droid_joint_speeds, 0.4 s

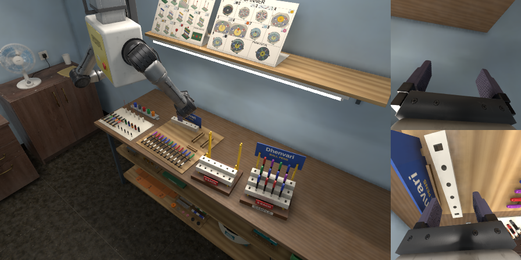R joints 31 8 -79 71 34 -73 -47, 374 16 103, -1 0 -100, -92 -39 1, 66. L joints -42 17 19 133 12 -50 18, 272 409 305, 69 19 -70, -27 96 0, 94. Torso joints 656. Base. Camera -344 -1259 1171, 42 65 -63, 84 -55 -1

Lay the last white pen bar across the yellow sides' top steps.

[-0.01, -0.08, 0.00, -0.19, -0.01, 0.10, -0.05, 0.30, 0.00, 0.00, 0.00, 0.00, 0.00, 0.00, 0.00, 0.00, 0.000, 0.000, 0.000, 0.000]
